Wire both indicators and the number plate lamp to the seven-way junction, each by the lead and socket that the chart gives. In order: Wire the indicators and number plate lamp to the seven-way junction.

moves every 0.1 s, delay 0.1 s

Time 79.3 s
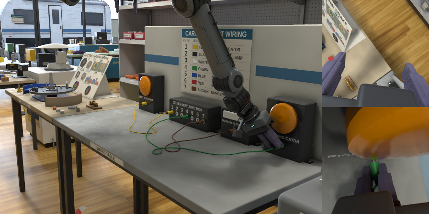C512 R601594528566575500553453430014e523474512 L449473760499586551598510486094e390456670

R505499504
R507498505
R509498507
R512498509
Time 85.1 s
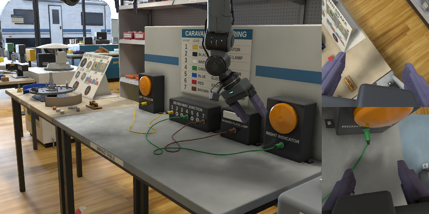C512 R580568523559581491553453429071e541434516 L449473760499586551599510486094e390456670

hold
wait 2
R508510503501499498460
R517521505502498496500
R523530507503497496500
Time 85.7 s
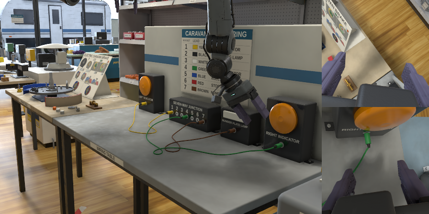C512 R583573524561579493553453429071e537441511 L449473760499586551599510486094e390456670

R529535509504496495500
R529534509504497495500
R526530507503498496500
R523523505501498498500
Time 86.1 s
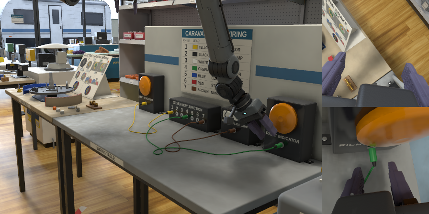C512 R596587528566575499553453429031e526464507 L448473760499586551598510486094e390456670

R518517503
R512511502
R506508501
R504505500
